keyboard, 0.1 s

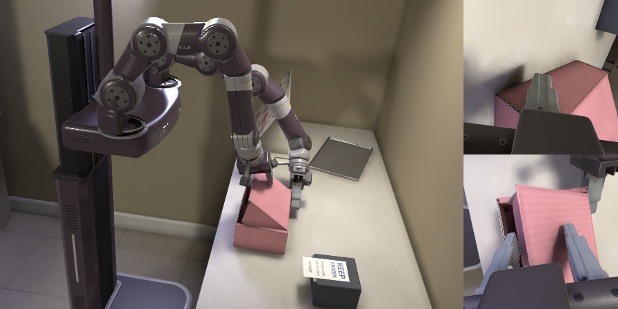R 145 727 1231, 29 85 43, 96 -25 -16, 56. L 272 825 1253, -9 61 -78, -10 -79 -61, 0. Base. Camera 1667, 4 46 89, 100 -8 0

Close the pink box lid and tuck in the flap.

R> a2 f3 l2 x3
